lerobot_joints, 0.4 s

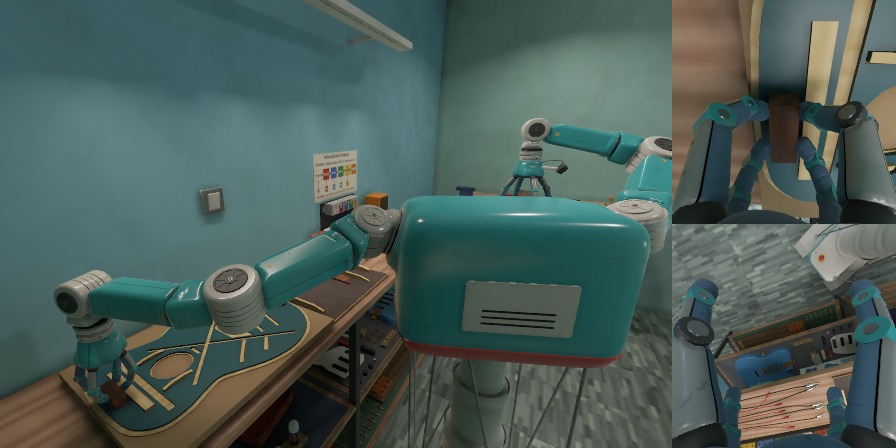R joints 104 64 -63 110 -61 103 164, 371 -196 346, 0 0 -100, 0 100 0, 126, tips 0 -73 123, 72 0 123, 0 72 123, -72 0 123. L joints -61 50 72 54 -108 91 -67, -221 792 67, 0 1 -100, 94 35 0, 36, tips 0 24 123, 24 0 123, 0 -25 123, -24 0 123. Torso joints 466. Base. Camera -662 253 556, 95 14 -28, 14 -99 -2
{"right_j1.pos": 103.7, "right_j2.pos": 63.9, "right_j3.pos": -63.4, "right_j4.pos": 109.9, "right_j5.pos": -61.4, "right_j6.pos": 103.2, "right_j7.pos": 163.8, "right_grip.pos": 100, "right_thumb_x.pos": 0.0, "right_thumb_y.pos": -72.6, "right_thumb_z.pos": 123.2, "right_index_x.pos": 72.4, "right_index_y.pos": 0.0, "right_index_z.pos": 123.3, "right_middle_x.pos": 0.0, "right_middle_y.pos": 72.4, "right_middle_z.pos": 123.3, "right_ring_x.pos": -72.4, "right_ring_y.pos": 0.0, "right_ring_z.pos": 123.3, "left_j1.pos": -60.6, "left_j2.pos": 49.7, "left_j3.pos": 71.7, "left_j4.pos": 53.6, "left_j5.pos": -107.7, "left_j6.pos": 91.3, "left_j7.pos": -67.0, "left_grip.pos": 28, "left_thumb_x.pos": 0.0, "left_thumb_y.pos": 24.4, "left_thumb_z.pos": 122.7, "left_index_x.pos": 24.3, "left_index_y.pos": 0.0, "left_index_z.pos": 122.7, "left_middle_x.pos": 0.0, "left_middle_y.pos": -24.9, "left_middle_z.pos": 122.6, "left_ring_x.pos": -23.6, "left_ring_y.pos": 0.0, "left_ring_z.pos": 122.9, "t1.pos": 466.3, "forward.pos": 0.0, "left.pos": 0.0, "turn_left.pos": 0.0}

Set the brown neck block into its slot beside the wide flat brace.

{"right_j1.pos": 103.7, "right_j2.pos": 64.0, "right_j3.pos": -63.4, "right_j4.pos": 109.9, "right_j5.pos": -61.4, "right_j6.pos": 103.2, "right_j7.pos": 163.8, "right_grip.pos": 100, "right_thumb_x.pos": 0.0, "right_thumb_y.pos": -72.5, "right_thumb_z.pos": 123.2, "right_index_x.pos": 72.3, "right_index_y.pos": 0.0, "right_index_z.pos": 123.3, "right_middle_x.pos": 0.0, "right_middle_y.pos": 72.3, "right_middle_z.pos": 123.3, "right_ring_x.pos": -72.3, "right_ring_y.pos": 0.0, "right_ring_z.pos": 123.3, "left_j1.pos": -60.8, "left_j2.pos": 49.8, "left_j3.pos": 71.8, "left_j4.pos": 53.8, "left_j5.pos": -107.5, "left_j6.pos": 91.5, "left_j7.pos": -66.8, "left_grip.pos": 33, "left_thumb_x.pos": 0.0, "left_thumb_y.pos": 27.9, "left_thumb_z.pos": 123.1, "left_index_x.pos": 28.2, "left_index_y.pos": 0.0, "left_index_z.pos": 123.1, "left_middle_x.pos": 0.0, "left_middle_y.pos": -28.6, "left_middle_z.pos": 123.0, "left_ring_x.pos": -27.5, "left_ring_y.pos": 0.0, "left_ring_z.pos": 123.3, "t1.pos": 466.3, "forward.pos": 0.2, "left.pos": 0.0, "turn_left.pos": 0.0}
